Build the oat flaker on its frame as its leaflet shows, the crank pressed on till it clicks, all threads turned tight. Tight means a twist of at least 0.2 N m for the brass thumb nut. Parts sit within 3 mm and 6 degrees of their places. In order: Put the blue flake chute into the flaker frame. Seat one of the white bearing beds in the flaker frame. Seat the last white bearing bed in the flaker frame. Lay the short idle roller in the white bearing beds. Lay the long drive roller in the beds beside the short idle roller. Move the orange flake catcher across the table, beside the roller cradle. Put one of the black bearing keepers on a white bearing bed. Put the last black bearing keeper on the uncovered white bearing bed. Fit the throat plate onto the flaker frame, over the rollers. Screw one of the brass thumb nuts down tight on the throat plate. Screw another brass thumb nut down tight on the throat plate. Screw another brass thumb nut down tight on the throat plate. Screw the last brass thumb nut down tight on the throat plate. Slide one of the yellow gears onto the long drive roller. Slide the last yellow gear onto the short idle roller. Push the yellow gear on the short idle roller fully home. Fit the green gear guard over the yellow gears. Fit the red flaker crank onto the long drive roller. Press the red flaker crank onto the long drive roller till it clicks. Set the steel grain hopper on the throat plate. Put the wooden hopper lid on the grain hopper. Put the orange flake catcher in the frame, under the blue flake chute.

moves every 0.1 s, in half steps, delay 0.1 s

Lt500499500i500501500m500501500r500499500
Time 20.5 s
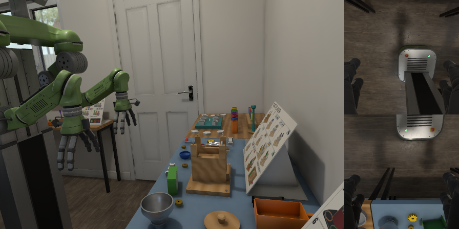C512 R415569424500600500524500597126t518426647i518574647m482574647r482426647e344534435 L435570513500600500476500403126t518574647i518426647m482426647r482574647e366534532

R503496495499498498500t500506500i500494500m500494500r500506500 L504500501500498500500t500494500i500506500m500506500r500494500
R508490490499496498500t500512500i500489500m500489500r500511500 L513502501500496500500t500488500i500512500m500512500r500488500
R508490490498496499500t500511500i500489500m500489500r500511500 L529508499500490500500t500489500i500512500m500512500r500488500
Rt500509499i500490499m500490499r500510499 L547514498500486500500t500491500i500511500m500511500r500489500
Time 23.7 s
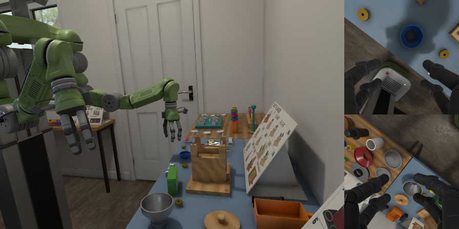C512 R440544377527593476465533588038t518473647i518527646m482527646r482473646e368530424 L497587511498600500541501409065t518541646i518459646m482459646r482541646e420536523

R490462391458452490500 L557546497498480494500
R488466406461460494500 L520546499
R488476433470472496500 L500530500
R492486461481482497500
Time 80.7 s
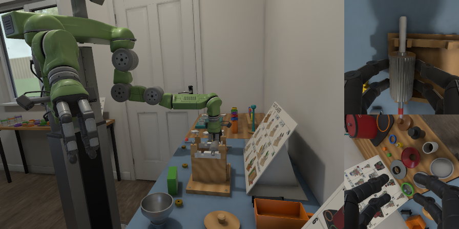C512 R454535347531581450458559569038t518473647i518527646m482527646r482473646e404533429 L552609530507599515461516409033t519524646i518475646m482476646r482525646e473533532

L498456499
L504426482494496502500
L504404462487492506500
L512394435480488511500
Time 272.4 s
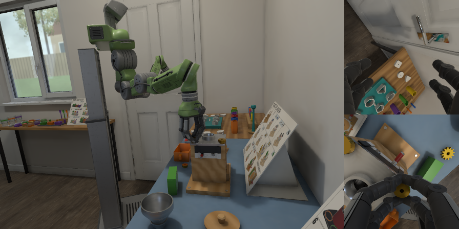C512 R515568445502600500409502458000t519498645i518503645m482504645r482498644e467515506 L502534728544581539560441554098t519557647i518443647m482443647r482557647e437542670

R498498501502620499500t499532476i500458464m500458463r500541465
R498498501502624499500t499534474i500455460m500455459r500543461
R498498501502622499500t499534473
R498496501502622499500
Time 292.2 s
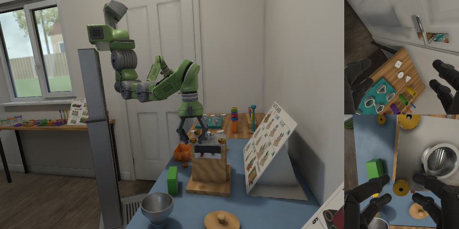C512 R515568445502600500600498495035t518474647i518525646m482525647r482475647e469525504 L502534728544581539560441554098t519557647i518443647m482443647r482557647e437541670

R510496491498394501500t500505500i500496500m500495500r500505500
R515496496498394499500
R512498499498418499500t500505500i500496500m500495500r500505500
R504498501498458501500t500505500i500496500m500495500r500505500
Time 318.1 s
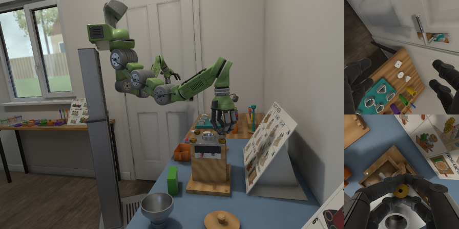C512 R548568462501600500564500423000t519497643i518508647m482505644r482495644e490530507 L502534728544581539560441554098t519557647i518443647m482443647r482557647e437542670

R495498503500378500500t499489503r500490503
R495498503500376500500
R496496501500376500500t500499500
R498498501500374500500i500501500r500500499
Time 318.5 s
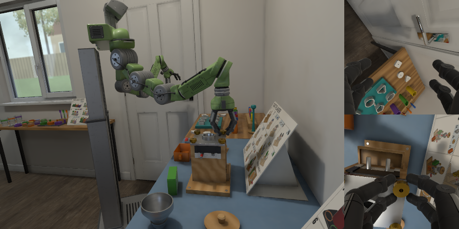C512 R548568462501600500600499500016t518483646i518515646m482515646r482484647e490530507 L502534728544581539560441554098t519557647i518443647m482443647r482557647e437542670

R498498501500376500500t500501500r500500499
R499498502498376499500
R499498502498376499500
R497498503498376501500
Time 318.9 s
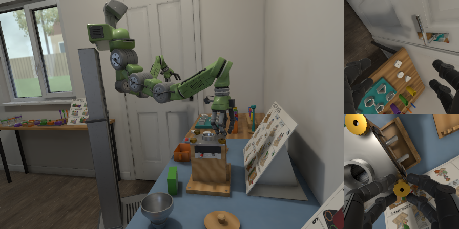C512 R548568462501600500563500578016t518484646i518516646m482515647r482484646e489528507 L502534728544581539560441554098t519557647i518443647m482443647r482557647e437542670

R496496501498376501500
R496498501500376500500
R496498501500376500500
R499498502500374500500
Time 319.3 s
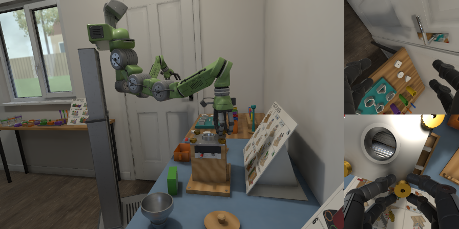C512 R548568462501600500479500598016t518484646i518516646m482515647r482484646e488526508 L502534728544581539560441554098t519557647i518443647m482443647r482557647e437542670

R499496502498374501500
R498496501498376499500
R496498501498376499500
R496498501498376501500t500504500i500495500m500495500r500504500
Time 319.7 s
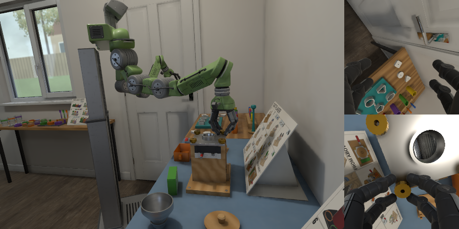C512 R548568462501600500411501545016t518484646i518516646m482515647r482484646e488522508 L502534728544581539560441554098t519557647i518443647m482443647r482557647e437542670

R497498503500376500500
R499498502500376500500t500504500i500495500m500495500
R498498501499376498500t500504500i500495500m500495500r500504500
R496496501498402499500t500504500i500495500m500495500r500504500
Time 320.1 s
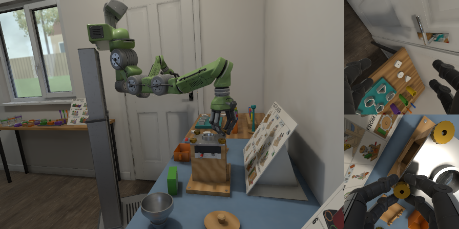C512 R548568462500600500409500458007t518489646i518511647m482511647r482487646e487519509 L502534728544581539560441554098t519557647i518443647m482443647r482557647e437542670

R496496501500450500500t500504500i500495500m500500499
R498498501500486500500t500504500i500495500m500502500r500504500
Rt500504500r500504500
Rr500504500
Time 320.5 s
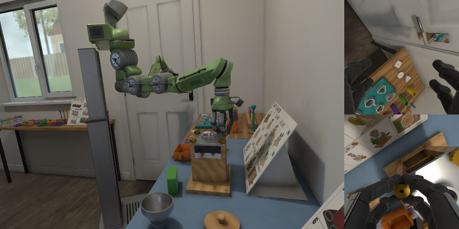C512 R548568462501600500428501431000t518493647i518507647m482509646r482491646e487517509 L502534728544581539560441554098t519557647i518443647m482443647r482557647e437542670

Rt500501500r500503500
R498498501500504500500t500515492i500477488m500480490r500520489
R498498501500530500500t500528482i500460471m500462474r500537473
R498498499500576500500t500537471i500451454m500453459r500545458
R498496499500610500500t500534473i500455456m500458463r500541462
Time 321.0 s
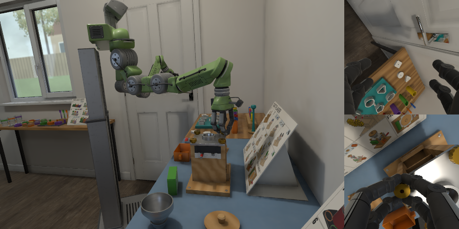C512 R548568462501600500423501437000t518497646i518502646m482504644r482498644e487517509 L502534728544581539560441554098t519557647i518443647m482443647r482557647e437542670

R498496499500622500500r500541463
R498496499500624500500t500533474i500454457
R498496499500626500500
R498496499500626500500
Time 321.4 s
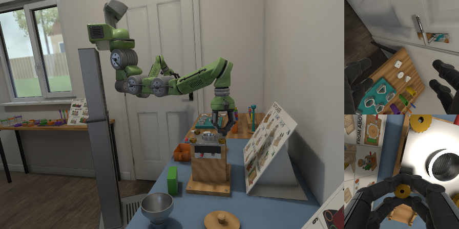C512 R548568462501600500401501513000t518497645i518503646m482504644r482498643e488521509 L502534728544581539560441554098t519557647i518443647m482443647r482557647e437542670

R496496501502624499500i500453456
R496496501502624499500
R498496501500624500500r500540464
R496496501500624500500i500453455m500457462
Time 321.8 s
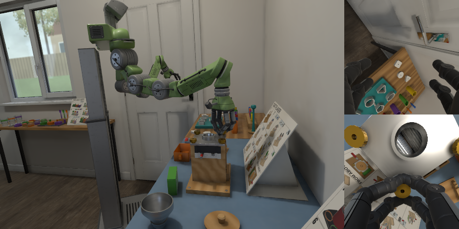C512 R548568462501600500448500586000t519498644i518504647m482505644r482499643e488524508 L502534728544581539560441554098t519557647i518443647m482443647r482557647e437542670

R497496503500624500500t500531476
R499496502502624499500
R499496502502622499500m500456461
R499496502499622498500
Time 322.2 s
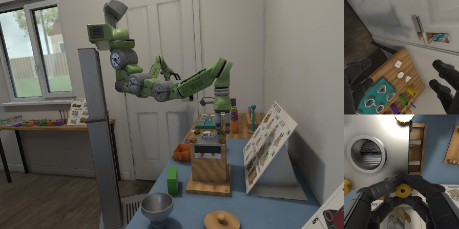C512 R547568462500600500534500594000t519498644i518505647m482506645r482499643e489527507 L502534728544581539560441554098t519557647i518443647m482443647r482557647e437542670

R501498502500622500500i500451454
R501496502502624499500i500453455
R500496500502624499500t499528478
R500498500500624500500t499528479i500452454
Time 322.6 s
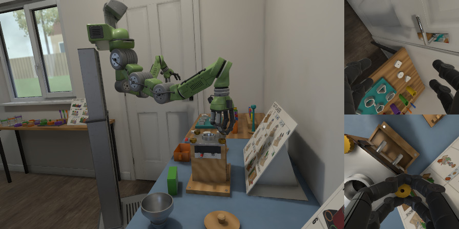C512 R547568462500600500594500534000t519501642i518505647m482505645r482499643e489529507 L502534728544581539560441554098t519557647i518443647m482443647r482557647e437541670

R500496500500624500500
R500496500500624500500
R500498500499624498500i500451453
R498498501499598498500t499524482i500454459m500459465r500536469
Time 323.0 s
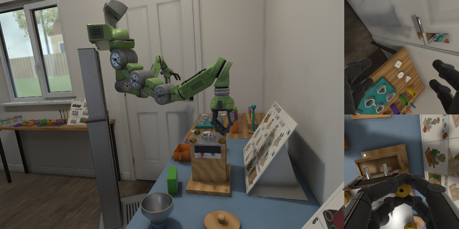C512 R548568462500600500586500448000t519501642i518506648m482506646r482499643e490530507 L502534728544581539560441554098t519557647i518443647m482443647r482557647e437542670

R497498503502554499500t499509494i500472480m500475484r500519488
R497496503500492500500t499490502i500498495m500499497r500495501
R499498502500430500500t499483505i500508498m500508500r500485504
R497498503500390500500t499484505i500508499
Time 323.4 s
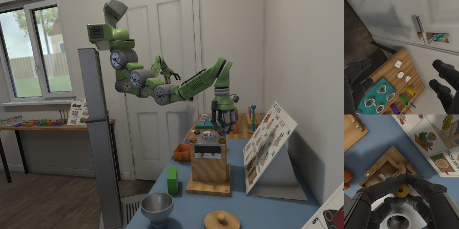C512 R548568462501600500559500419000t519500641i518508648m482508646r482498643e490531507 L502534728544581539560441554098t519557647i518443647m482443647r482557647e437542670

R495498503500376500500t499488504r500488503
R495498503498374499500t500495502r500493502
R496498501498374499500t500498500r500497500
R498498501498376501500r500499500
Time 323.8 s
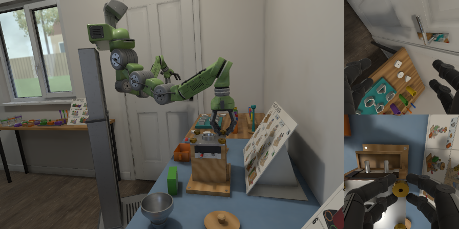C512 R548568462501600500599499489016t518484647i518516647m482515646r482484646e489530507 L502534728544581539560441554098t519557647i518443647m482443647r482557647e437542670

R498498501500376500500t500501500
R499498502500376500500
R496498501498376501500
R497496503498376501500
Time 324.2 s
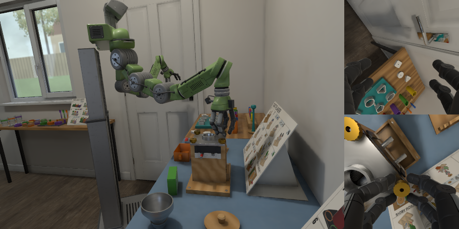C512 R548568462501600500571499570016t519484647i518516647m482516646r482483646e489528507 L502534728544581539560441554098t519557647i518443647m482443647r482557647e437542670

R497496503498376501500
R499498502498376501500
R498498501498374501500
R498498501500376500500
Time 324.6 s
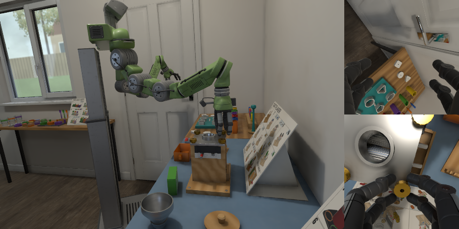C512 R548568462501600500490501600016t519484647i518516647m482516646r482483646e489526508 L502534728544581539560441554098t519557647i518443647m482443647r482557647e437542670

R496496501500376500500
R496498501499376498500
R497498503499374498500
R498496501498376499500t500506500i500495500m500496500r500505500
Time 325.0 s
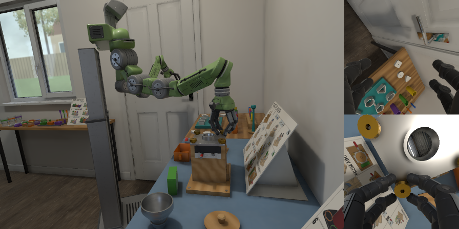C512 R548568462501600500416500554016t519484647i518516647m482516646r482483646e488523508 L502534728544581539560441554098t519557647i518443647m482443647r482557647e437542670

R499498502498376501500
R496498501498376501500t500506500i500495500m500496500
R496496501500376500500t500506500i500494500m500496500r500505500
R496498501500404500500t500506500i500495500m500496500r500505500
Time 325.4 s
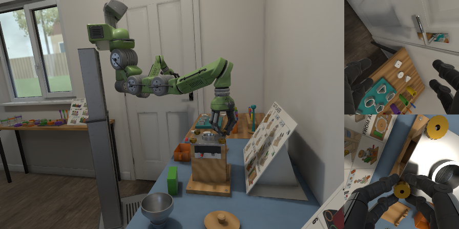C512 R548568462501600500405500468006t519490647i518512647m482512646r482488646e487519509 L502534728544581539560441554098t519557647i518443647m482443647r482557647e437542670

R499498502499450498500i500494500m500496500r500505500
Rm500495501r500506500
R498498501500498500500m500495500r500500499
Rt500509496i500488494m500490495r500510495
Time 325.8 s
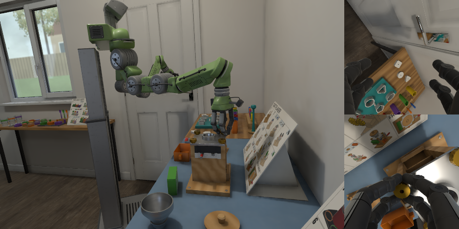C512 R548568462501600500428501431000t519494648i518508648m482509647r482492647e487517509 L502534728544581539560441554098t519557647i518443647m482443647r482557647e437542670

R498498501t500523486i500469480m500471481r500530481
Rt500534475i500455462m500458464r500544465
R498496501499504498500t500536471i500452455m500455459r500546459
R498496499499530498500i500452456m500456460r500545460
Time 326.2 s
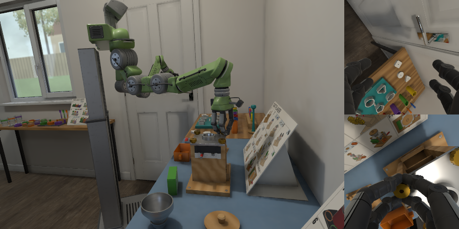C512 R548568462500600500428501431000t519497646i518506646m482505645r482495645e487517509 L502534728544581539560441554098t519557647i518443647m482443647r482557647e437542670

R498496499500576500500t499534473
R500494500500610500500r500544461
R500496500500624500500t499532475i500454458
R499496498500626500500i500453457
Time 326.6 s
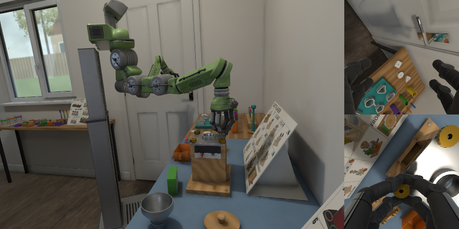C512 R548568462501600500405501469000t519500644i518505646m482505645r482496645e487519509 L502534728544581539560441554098t519557647i518443647m482443647r482557647e437541670

R498496499500626500500
R498496499500624500500i500452456
R498496501502624499500
R498496501502624499500
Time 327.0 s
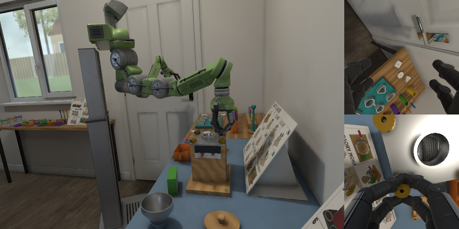C512 R548568462501600500416501555000t519500644i518506647m482505645r482496645e488523508 L502534728544581539560441554098t519557647i518443647m482443647r482557647e437542670

R498496501500624500500m500457462r500542462
R496496501500624500500
R497496503502624499500m500457461r500541463
R499498502502624499500t499528478i500452455
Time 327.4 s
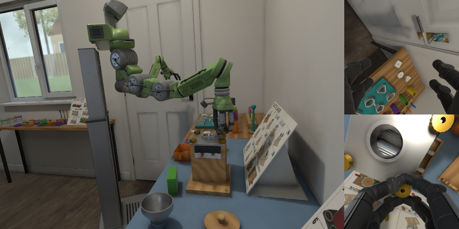C512 R548568462501600500490500599000t519503643i518506647m482504645r482499643e488526508 L502534728544581539560441554098t519557647i518443647m482443647r482557647e437542670

R499498502500624500500
R499498502500622500500
R501498502502622499500i500451454
R501498502502624499500
